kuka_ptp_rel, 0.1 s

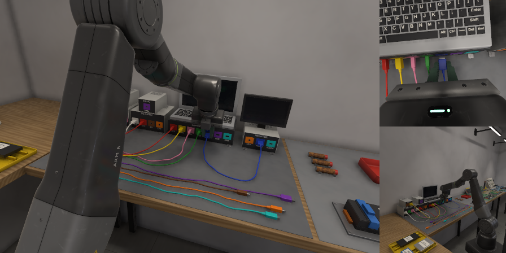R joints -12 35 74 3 45 -6, 685 74 49, 42 13 -90, 29 -96 0, 19. Torso joints 312. Base. Camera 27 -227 392, 79 46 -40, 53 -85 6

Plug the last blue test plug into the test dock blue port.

PTP_REL {A1 -0.04, A2 0.52, A3 -0.78, A4 -0.04, A5 0.28, A6 0.07}
GRIP(0.0)
